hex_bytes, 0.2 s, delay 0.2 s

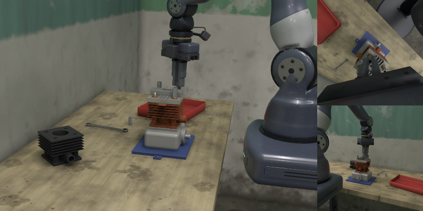R 67 283 1250, -1 100 0, 69 0 -72, 11. Base. Camera 1238, 1 27 96, 100 -3 0

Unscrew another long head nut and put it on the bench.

8018017EF7F57F947BFFA800800800
